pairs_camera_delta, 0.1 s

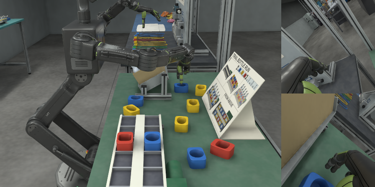R 231 -83 1667, 2 92 39, 2 -39 92, 69, tips 15 5 125, 24 88 126, 6 89 125, -10 40 66, -22 39 59. L 71 -471 1912, 32 83 46, -90 42 -14, 96, tips 15 12 123, 21 -106 124, 4 -106 125, -13 -107 122, -28 -104 102. Base. Camera 654, -2 -92 -39

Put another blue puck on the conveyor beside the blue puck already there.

R: position x=+3 y=+7 z=+0 grip=+1 thumb thumb_x=+0 thumb_y=+0 thumb_z=+0 index index_x=+0 index_y=+0 index_z=+0 middle middle_x=+0 middle_y=+0 middle_z=+0 ring ring_x=+0 ring_y=+0 ring_z=+0 little little_x=+0 little_y=+0 little_z=+0 | L: position x=+0 y=+0 z=+0 | base forward=+0 left=+0 turn_left=+0.0
